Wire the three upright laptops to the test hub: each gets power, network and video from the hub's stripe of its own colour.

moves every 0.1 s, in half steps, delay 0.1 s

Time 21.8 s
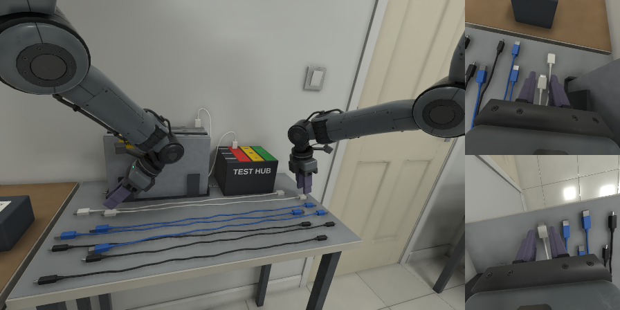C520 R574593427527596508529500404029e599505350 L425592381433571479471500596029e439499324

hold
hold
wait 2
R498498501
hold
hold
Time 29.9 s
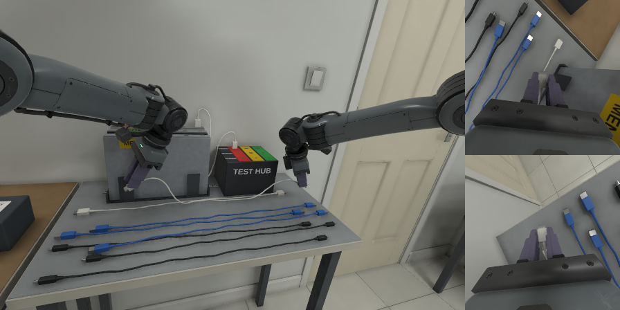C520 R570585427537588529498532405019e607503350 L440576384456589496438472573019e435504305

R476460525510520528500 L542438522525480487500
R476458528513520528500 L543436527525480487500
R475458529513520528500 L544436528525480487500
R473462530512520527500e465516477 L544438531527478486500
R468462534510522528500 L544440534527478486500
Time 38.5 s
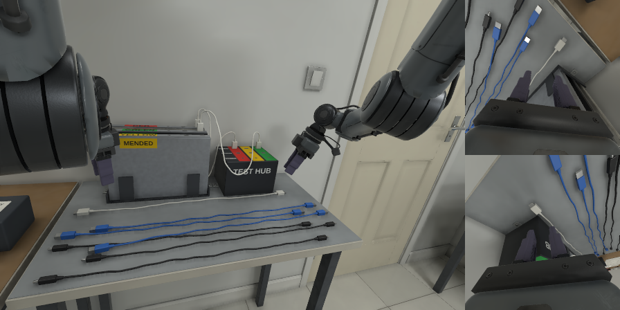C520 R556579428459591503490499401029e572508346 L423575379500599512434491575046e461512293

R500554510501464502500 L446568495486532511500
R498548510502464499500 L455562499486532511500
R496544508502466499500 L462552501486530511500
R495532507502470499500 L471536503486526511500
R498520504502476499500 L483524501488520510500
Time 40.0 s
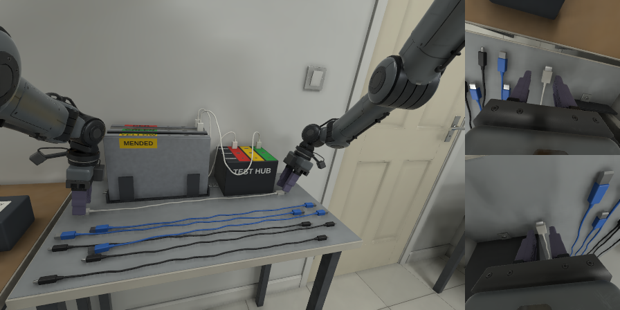C520 R555597431461591486532499405029e586498369 L408597378487599495467500595046e434505303

R503520500 L500520500
R500514500 L500512500
R501506502 L500506500
L500502500
hold
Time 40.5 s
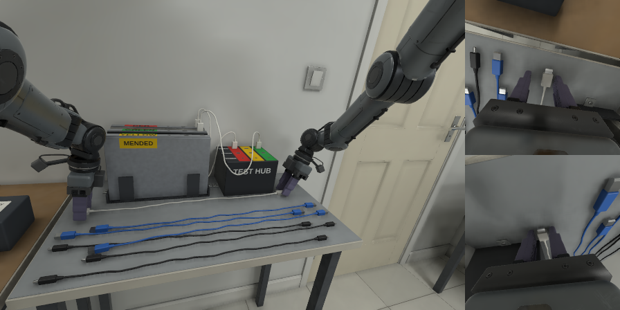C520 R555601432462591487532500405029e586496372 L408601378487599495467500595046e434504305

R499500498500500500471 L500500500500500500460
L500500500500500500460
R500500500 L500500500500500500460
L500500500500500500460
L500500500500500500471
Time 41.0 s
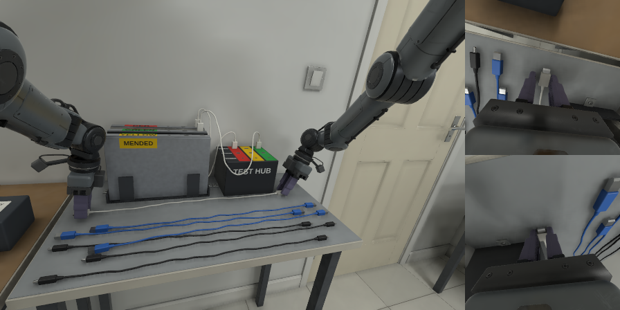C520 R555601431462591487532500405018e586496372 L408601378487599495467500595019e434504305

hold
hold
R502496499 L500494500
R501490494 L500488497
R505488481500502500500 L502490490
R509492467 L504494486500502500500
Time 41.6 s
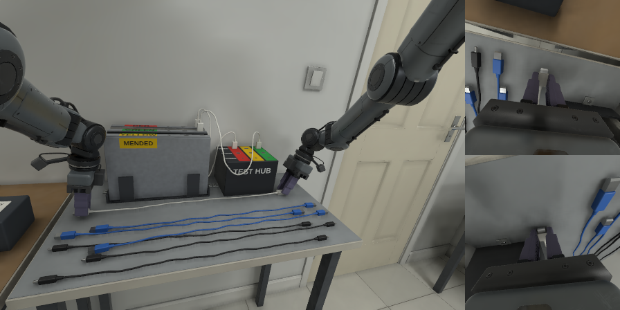C520 R556600431462591487532500405018e586497370 L408599378487599496467500595019e434504304

R514498454500502500500 L506496485500504500500
R513500453500504500500 L504498483
R511502457e499524449 L503504485500502500500
R510506465498502501500e498516463 L503508487500502500500
R506510482 L502510493500502500500
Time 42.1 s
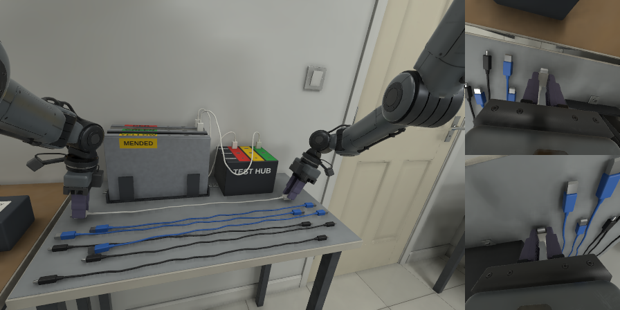C520 R559599420462592488530500405018e587505355 L409599374487599496469500595019e434505299

R502510493500500500510 L502510499500502500510
R500506500 L500506503
R500504500
hold
hold
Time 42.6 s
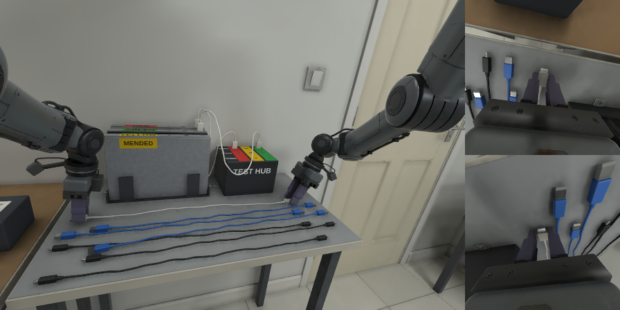C520 R560601417461591488529500404028e588506353 L409601373487599496471500596019e434505299

hold
hold
hold
R500500500500500497500
R503498500503500485500 L500498500498500504500
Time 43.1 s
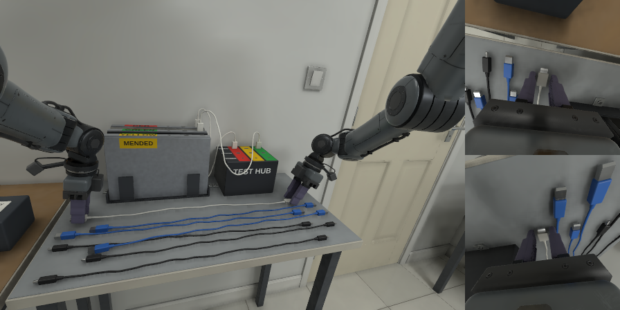C520 R560601417461591488529500404028e588506353 L409601373487599496471500596029e434505299

R503496500508500472500 L500496500496500508500
R500494500512500467500 L499494498496500514500
R500492500512500464500 L499494498496500517500
R498492501512500464500 L500494500495500519500
R496492501510500465500 L501492502494500521500
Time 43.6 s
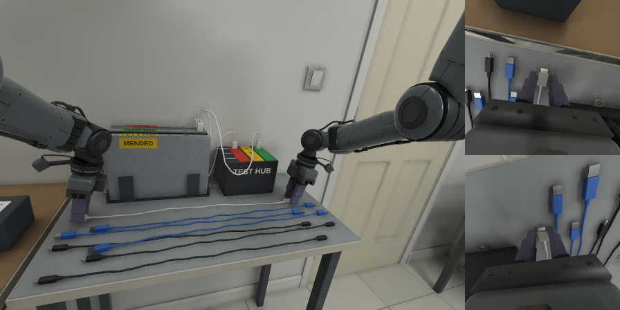C520 R560599417488599496529500404028e590509343 L409599373476597493471500596029e432504299

R497492500510500465500 L499490498492500522500
R496492498510500465500 L498490501492500525500
R496492498510500465500 L500490500492500525500
R496490501510500465500 L500490500492500525500
R496492498510500465500 L500490500492500525500
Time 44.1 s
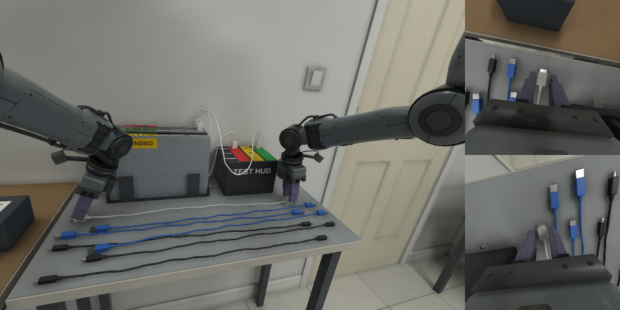C520 R559597417518598505529500404028e594508346 L409597373457589487471500596029e430503302

R496492498510500465500 L500488503494500524500
R499492498510500465500 L500488500494500521500
R496492498510500465500 L500490500494500521500
R499492498509500464500 L502494499494500518500
R500490500510500465500 L501494502496500514500
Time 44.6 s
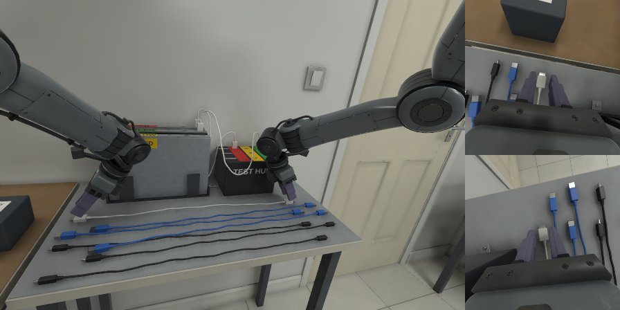C520 R558595417552584515529500404028e589503359 L409594373437575481471500596029e430500311

R500492500510498471500 L500494500498500510500
R500494500505498478500 L500496500
R501496502503500487500 L499500498498500501500
L500500500
hold
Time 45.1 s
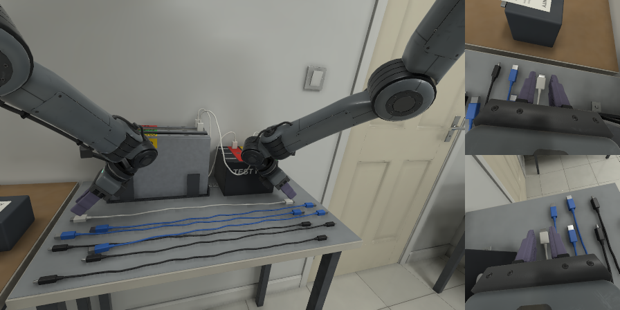C520 R558593417568570521529500404028e581502363 L409593373433571480471500596029e430500313

hold
hold
hold
R499506498 L500506500
R500514497 L500512500
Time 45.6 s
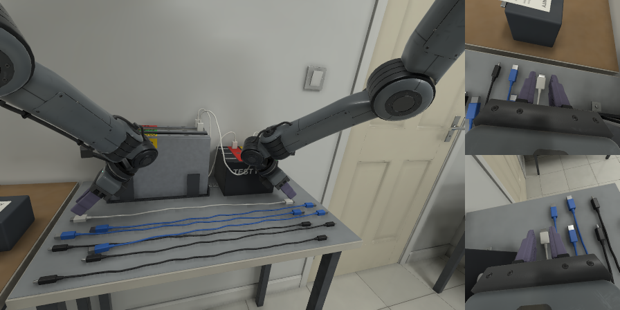C520 R558593417568570521529500404028e581502363 L409593373433571480471500596029e430500313

R499518498500502500500 L500516500
R499520498 L500520500500500503500
R497518500 L500520500
R500516500501500502500 L501516502500500500500
R500512500 L500512500
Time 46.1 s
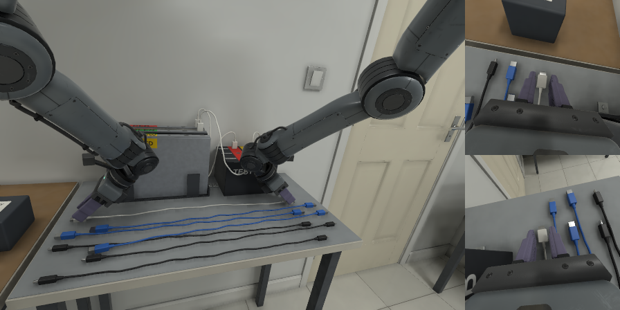C520 R558598417568570520528500404028e576501363 L409598373432570479471500596029e434500316

R500508500 L500508500
R500504500
hold
L500500500
R500500500500500500471 L500500500500500500471
hold
L500500500
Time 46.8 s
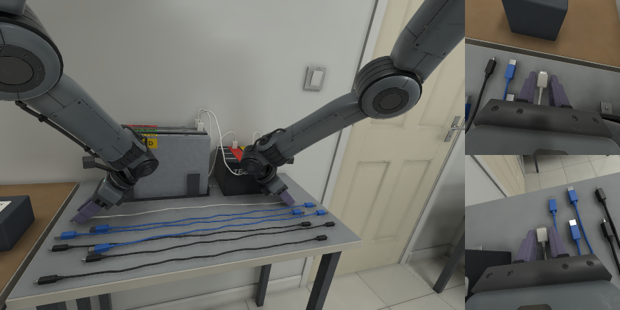C520 R558600417568571520528500404028e575501363 L409599373432570479471500596029e435500318

hold
hold
hold
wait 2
R495496497505508512500 L510492502511490494500
R492488494511518522500 L518480506521482488500
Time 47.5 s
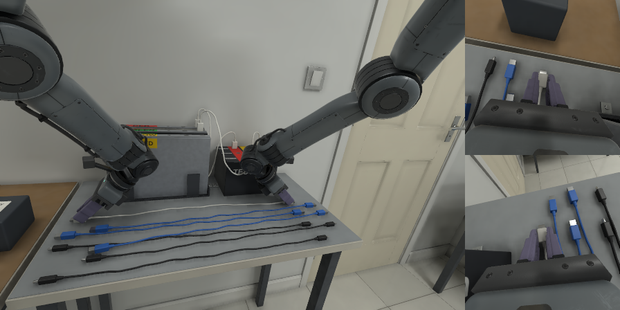C520 R558599416566573520526503403019e577502362 L410599373434572480468497595019e434501316

R495480494513522525500 L524470506527478486500
R492476494514522527500 L529464510527478486500
R489470493514522527500 L534458513525478487500
R489464496513522525500 L540452517525478487500
R487460497513522525500 L544448518527480488500
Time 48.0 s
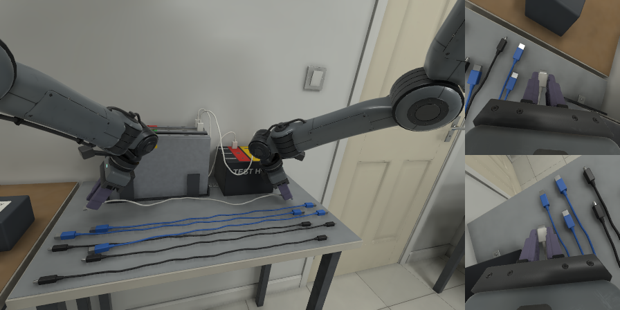C520 R555593415551584518505518402019e590504357 L418589376447584486450482584019e431503305

R483458498513522525500 L545444520527480488500
R484456500515522524500 L548444523525478487500
R483452504515522524500 L550442526527478486500
R479450507515522524500 L554442528528480487500
R478450508518522524500 L556442527525480487500
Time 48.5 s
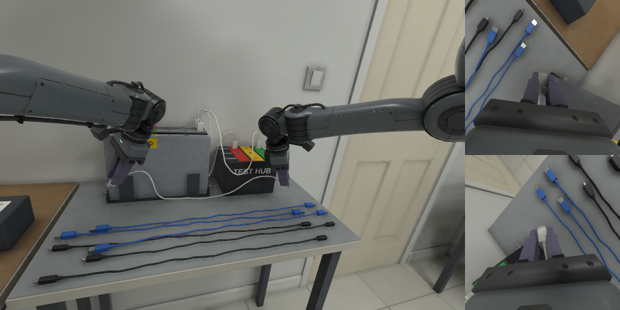C520 R550579415532592521476530408019e600506347 L432572383461592502429469564019e434506295

R476450512518520524500 L557442531525480487500
R476450518516518526500 L559444534527480486500
R472452523514518527500 L558446532527480486500
R469456525516520528500 L558448532525478487500
R469460531513520528500 L561450536525478487500
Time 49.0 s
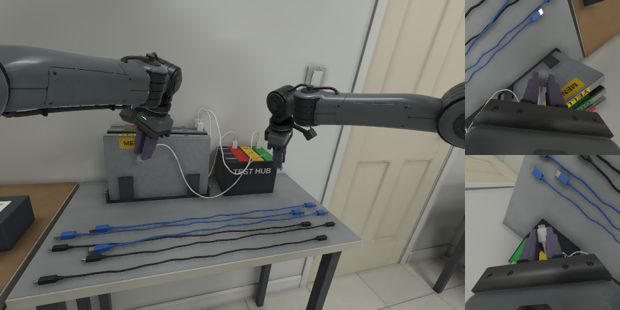C520 R543565420513594531451534420019e601508341 L448557392471594518415466539019e438507295

R468464537513520528500 L560452538527480486500
R466470541513520528500 L559458537527480486500
R466478546513522525500 L559462537527480486500
R465488555513522525500e448506496 L556466539527480486500
R463494559513522525500 L553470539527480486500
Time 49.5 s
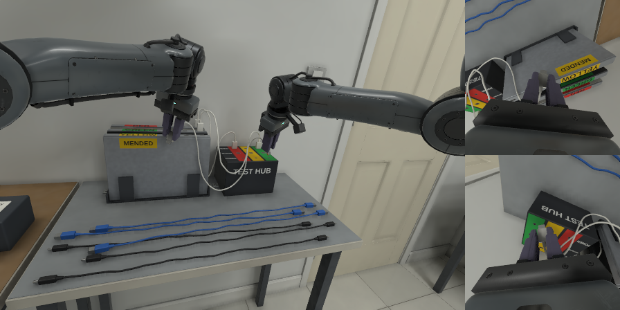C520 R534558433496591542428527436019e590510338 L465545402479590537405472513019e438506301

R463502556513522525500 L552478538527480486500
R466508559516522526500 L549484537527480486500
R469510560516522526500 L545490538527480486500e510496528
R469512557516522526500 L538496536527480486500
R472514551516520526500 L534502532525478487500
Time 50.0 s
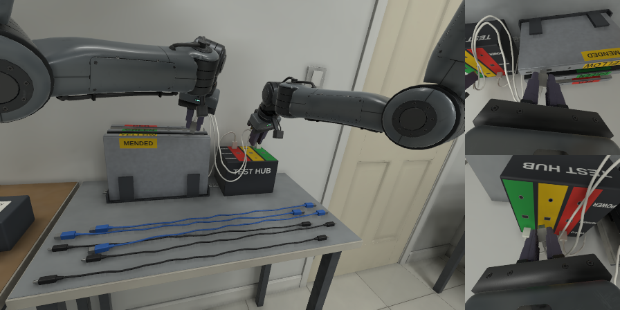C520 R525560447486583554413515454019e578510339 L476541412481582554402484491019e439505308

R478512542516520526500 L526504528525478487500
R485510528515518524500 L517504520523482487500
R491506518511514520500 L509504511520486489500
R494504508507508512500 L504504505513490494500
R498500504504504505500 L501502504
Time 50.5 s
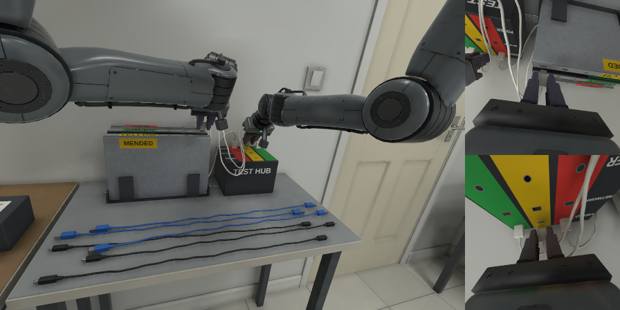C520 R521562456479571567405500470019e569509338 L482542417479572567404499471019e442505311

hold
L500500500500500500500
hold
hold
hold
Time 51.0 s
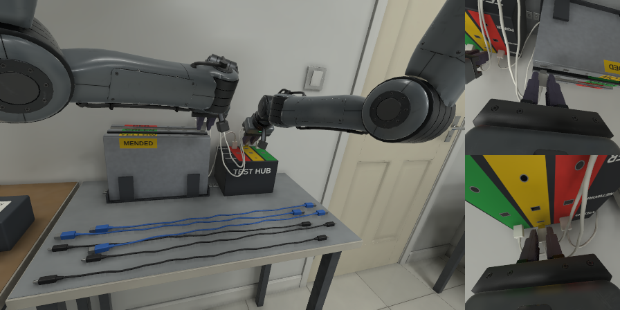C520 R521562456479571568404500471019e569509338 L482542417479571567404500471019e443505312

hold
hold
R501504502 L500502500
R501506502 L502506499500500497500
R500506500 L502508499
R500508500498500501500 L502508499
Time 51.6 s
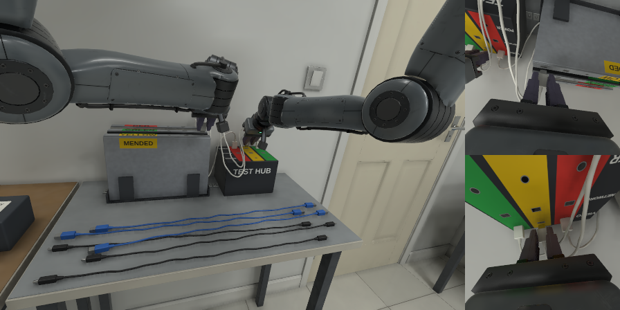C520 R521563456480571568404500471019e569509338 L482543417480571567404501471019e443505310

R500510500 L501510502
R500510500 L501510502
R500512500 L499512498
R500516497 L500518497
R502522496500500500500 L502524493
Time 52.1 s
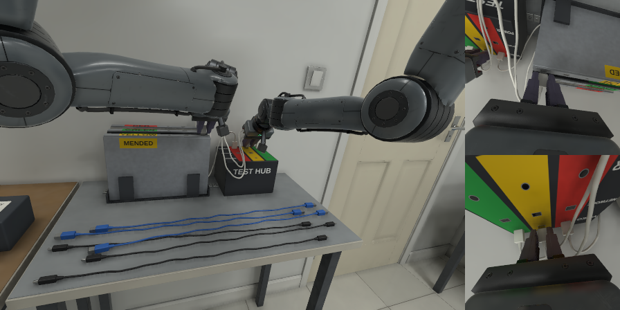C520 R521565456479571567404499471019e569509338 L482545418480571568404501471019e444506310

R502530493 L504530492
R502530490 L504534489
R504528489 L504528489
R504530489 L504530489
R502528490 L502528490
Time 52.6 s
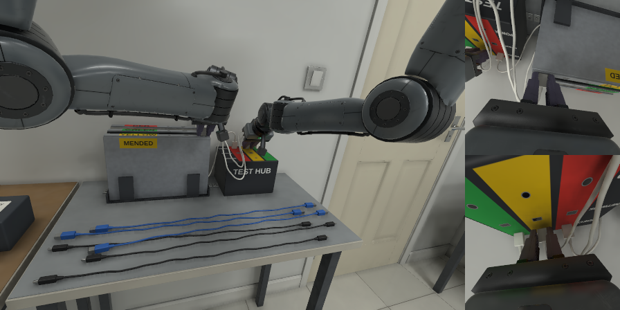C520 R521567456479569569404500471019e569509337 L482547417479569569405501470019e444506309

R502520493 L502520493
R502510496 L502510496
R502504499 L502504499
R500500500 L500498500
R500498500
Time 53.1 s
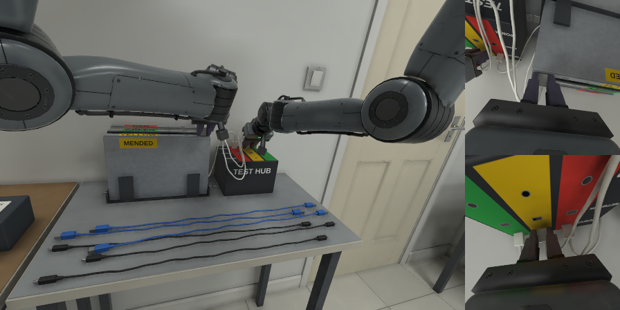C520 R521567456479570568404500471019e569509339 L482547418480571568404501471019e444506309

hold
hold
R500498500500500500510 L500498500500500500510
hold
hold
hold
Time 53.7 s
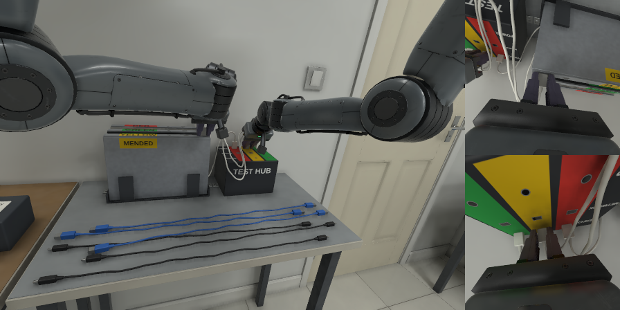C520 R521567456479571567404500471019e569509339 L482547417480572567404501471019e445506309

hold
hold
hold
hold
hold
